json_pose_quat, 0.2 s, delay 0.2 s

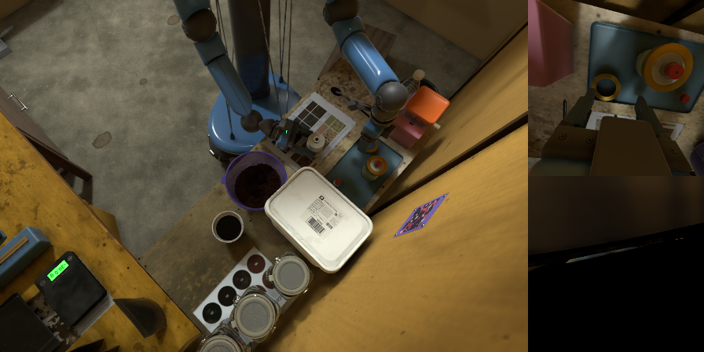R 490 116 35, 44 86 -25, -89 46 0, 55. L 521 291 72, 8 6 -100, 59 -81 0, 74. Base. Camera 882 -124 952, -33 6 -94, 18 98 0
{"right": {"position": [0.490, 0.116, 0.035], "rotation": [0.521, -0.414, 0.676, 0.318], "gripper": 0.055}, "left": {"position": [0.521, 0.291, 0.072], "rotation": [0.015, -0.949, -0.312, -0.047], "gripper": 0.074}, "base": [0.000, 0.000, 0.000]}

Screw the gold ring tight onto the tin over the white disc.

{"right": {"position": [0.489, 0.116, 0.032], "rotation": [0.519, -0.414, 0.677, 0.318], "gripper": 0.045}, "left": {"position": [0.513, 0.309, 0.032], "rotation": [-0.001, -0.950, -0.312, -0.001]}}
